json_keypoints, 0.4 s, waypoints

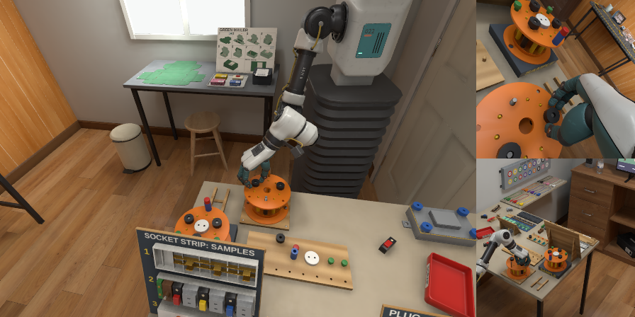R 428 -394 112, 0 1 -100, 33 -94 -1, 28, tips 12 25 124, 24 67 125, 7 69 125, -10 43 56, -22 42 51. Base. Camera 978 -398 685, -76 -6 -65, -5 100 -4
{"arm": {"points": [428.7, -394.4, 231.6, 420.5, -371.2, 111.8, 436.3, -416.1, 111.5], "thumb": [12.2, 25.1, 124.2], "index": [23.9, 66.7, 124.6], "middle": [6.8, 68.5, 125.5], "ring": [-10.0, 43.2, 55.8], "little": [-21.7, 41.6, 50.6]}, "base": [0.0, 0.0, 0.000]}

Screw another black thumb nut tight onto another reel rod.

{"arm": {"points": [426.8, -394.6, 232.4, 402.8, -385.6, 112.5, 449.9, -402.2, 112.3], "thumb": [13.7, 23.7, 124.2], "index": [23.8, 67.3, 124.7], "middle": [6.8, 69.1, 125.4], "ring": [-9.9, 41.2, 59.7], "little": [-21.7, 40.6, 54.6]}, "base": [0.0, 0.5, 0.000]}
